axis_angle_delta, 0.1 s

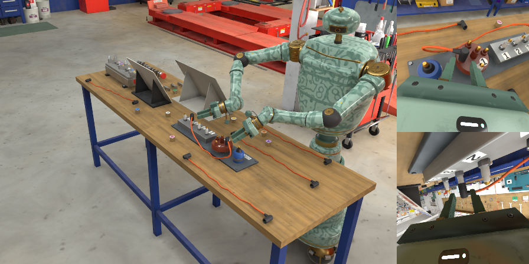R 590 -428 103, 75 -56 -35, 61 80 1, 34. L 591 -132 93, 70 -41 -59, -51 -86 -1, 34. Base. Camera 1700 1099 1038, -51 -71 -48, -81 59 0

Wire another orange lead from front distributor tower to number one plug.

right position: -1.6 1.3 2.3; rotation: -0.52 0.74 0.43 3.5
left position: -1.6 1.5 2.7; rotation: -0.63 0.47 0.62 3.2
base: 0.0 0.0 0.0
